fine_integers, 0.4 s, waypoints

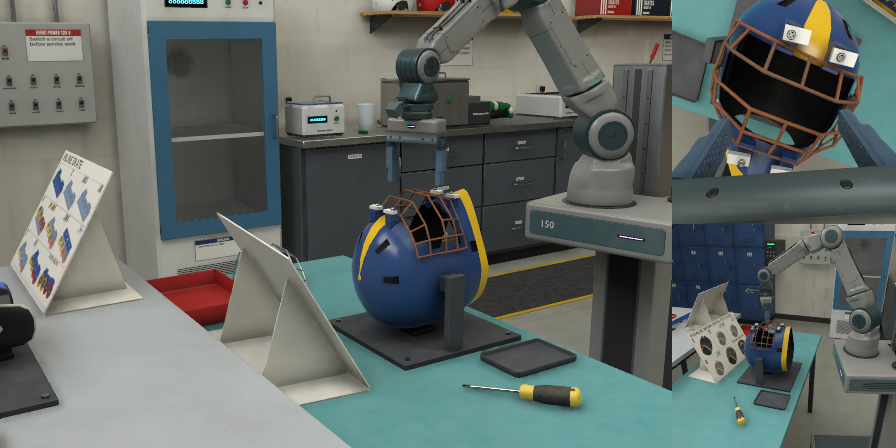R 525 -169 1082, 1 -1 -100, 24 -97 1, 96. Base. Camera 1719 821 1331, -68 -70 -22, -71 70 -1
52528,-16850,108160,31058,3777,61,9557,0,0,0

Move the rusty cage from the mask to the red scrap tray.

50258,-17019,108347,31148,-3684,51,9556,1,0,-3
